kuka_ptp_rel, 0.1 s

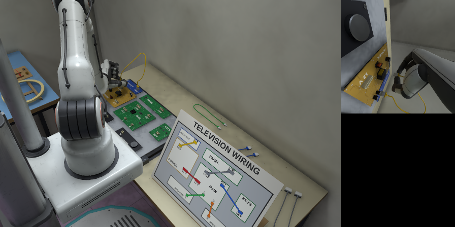R joints -59 42 129 36 -68 -53, 459 461 82, 86 3 -52, -1 100 3, 2, tips 25 49 155, 26 81 157, 9 64 89, -14 62 79, -32 59 72. Torso joints 585. Base. Camera -142 -636 967, 47 57 -67, 77 -64 0

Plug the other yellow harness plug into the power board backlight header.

PTP_REL {A1 0.15, A2 1.10, A3 -0.07, A4 -0.01, A5 -2.08, A6 1.50}
GRIP(0.0)
SET_thumb({thumb_x 0.5, thumb_y 1.5, thumb_z -0.5})
SET_index({index_x 0.4, index_y -1.0, index_z -0.5})
